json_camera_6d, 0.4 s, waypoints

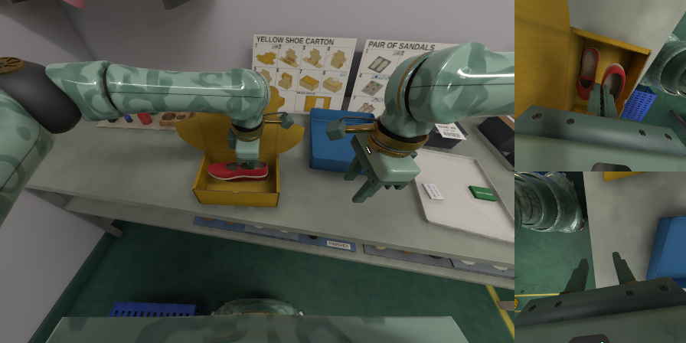R 205 31 370, 0 62 78, 0 -78 62, 44. L -18 -24 482, 2 52 85, -3 85 -52, 3. Base. Head 0 52. Camera 495, 0 -61 -79
{"right": {"position": [0.205, 0.031, 0.370], "rotation": [-1.000, -0.003, -0.003, 0.001, -0.783, 0.622], "gripper": 0.044}, "left": {"position": [-0.018, -0.024, 0.482], "rotation": [0.999, 0.015, -0.029, -0.028, 0.853, -0.522], "gripper": 0.003}, "base": [0.000, 0.000, 0.000], "head": [-0.001, 0.908]}

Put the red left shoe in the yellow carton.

{"right": {"position": [0.205, 0.031, 0.370], "rotation": [-1.000, -0.003, -0.003, 0.001, -0.783, 0.622], "gripper": 0.044}, "left": {"position": [-0.017, 0.030, 0.545], "rotation": [0.999, 0.022, -0.034, -0.036, 0.852, -0.522], "gripper": 0.000}, "base": [0.000, 0.000, 0.000], "head": [0.001, 0.908]}
